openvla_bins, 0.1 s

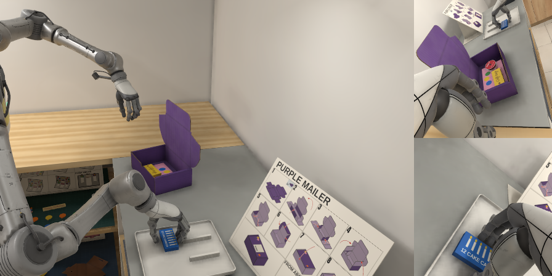R -121 299 1229, -3 91 42, 96 -10 28, 52, tips 13 17 134, 25 85 135, 7 85 135, -11 84 131. L -333 -92 1679, -3 90 43, -71 -32 62, 28, tips 15 -28 134, 25 -73 135, 7 -73 135, -11 -73 132. Base. Camera 817, 3 -90 -43

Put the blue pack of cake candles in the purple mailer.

128 128 128 128 128 128 126 128 129 128 128 127 128 128 128 128 128 128 128 128 128 128 128 128 128 70 128 128 128 128 128 128 128 128 128 128 128 128 128 128 128
